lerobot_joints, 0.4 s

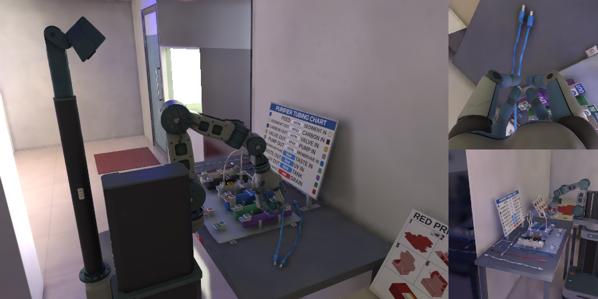R joints 104 -5 -13 134 5 42 -110, -56 -469 140, -12 -28 -95, 99 9 -15, 23, tips 0 -20 158, 20 0 158, 0 21 158, -20 0 158. Torso joints 571. Base. Camera -966 128 728, 87 -38 -32, -40 -91 -2
{"j1.pos": 103.8, "j2.pos": -4.5, "j3.pos": -13.3, "j4.pos": 133.9, "j5.pos": 5.3, "j6.pos": 42.0, "j7.pos": -109.9, "grip.pos": 14, "thumb_x.pos": 0.0, "thumb_y.pos": -20.5, "thumb_z.pos": 157.5, "index_x.pos": 20.2, "index_y.pos": 0.0, "index_z.pos": 157.6, "middle_x.pos": 0.0, "middle_y.pos": 21.1, "middle_z.pos": 157.7, "ring_x.pos": -20.3, "ring_y.pos": 0.0, "ring_z.pos": 157.7, "t1.pos": 571.5, "forward.pos": 0.0, "left.pos": 0.0, "turn_left.pos": 0.0}

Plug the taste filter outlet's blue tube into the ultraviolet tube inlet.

{"j1.pos": 99.5, "j2.pos": -8.8, "j3.pos": 12.2, "j4.pos": 115.7, "j5.pos": 34.4, "j6.pos": 56.1, "j7.pos": -132.3, "grip.pos": 14, "thumb_x.pos": 0.0, "thumb_y.pos": -19.7, "thumb_z.pos": 157.3, "index_x.pos": 20.3, "index_y.pos": 0.0, "index_z.pos": 157.8, "middle_x.pos": 0.0, "middle_y.pos": 21.2, "middle_z.pos": 157.9, "ring_x.pos": -20.9, "ring_y.pos": 0.0, "ring_z.pos": 157.8, "t1.pos": 571.4, "forward.pos": -0.2, "left.pos": 0.0, "turn_left.pos": 0.0}
